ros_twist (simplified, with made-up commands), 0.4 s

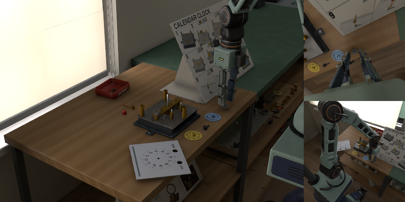R 358 -135 47, 0 -1 -100, -17 -99 1, 34. Base. Camera -144 1004 671, 51 -72 -46, -82 -58 0

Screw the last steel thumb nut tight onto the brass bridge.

twist: {linear: {x: 0.002, y: 0.001, z: -0.040}, angular: {x: 0.00, y: 0.00, z: 0.00}}
gripper: {position: 0.034}
cmd_vel: {linear: {x: 0.000, y: 0.000}, angular: {z: 0.000}}
